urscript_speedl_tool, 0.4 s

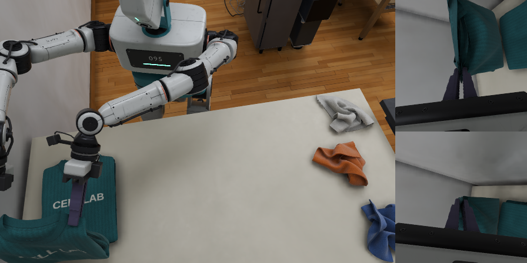R -548 737 93, -15 57 -81, -9 81 58, 9. L -331 737 128, -21 56 -80, -9 81 59, 9. Base. Camera 1871, -2 89 46, 100 2 0

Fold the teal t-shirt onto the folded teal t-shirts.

speedl(in_tool([-0.024, 0.066, 0.005, 0.00, 0.02, 0.01]), a=5) # right
rq_move(244) # right
speedl(in_tool([-0.024, 0.068, 0.004, 0.00, 0.00, 0.00]), a=5) # left
rq_move(245) # left
set_base([0.000, 0.000, 0.000])
